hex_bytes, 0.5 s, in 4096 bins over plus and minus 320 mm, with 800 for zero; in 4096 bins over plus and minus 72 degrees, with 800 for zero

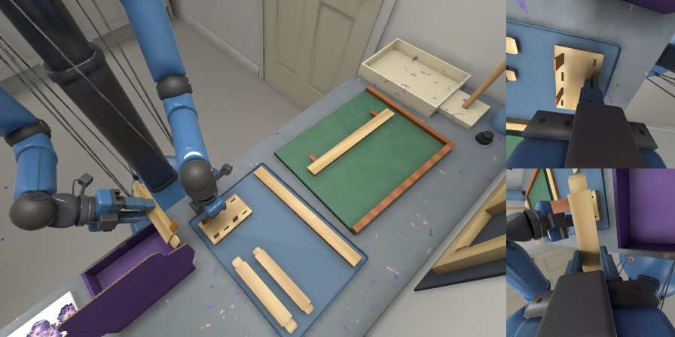R -302 623 244, 68 68 26, -53 71 -46, 35. L -148 724 275, -1 100 0, -67 -1 74, 2. Base. Camera 776, -4 86 50, 100 4 0

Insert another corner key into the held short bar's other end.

800800800800800800BB380580D7318018157E4FFF800800800
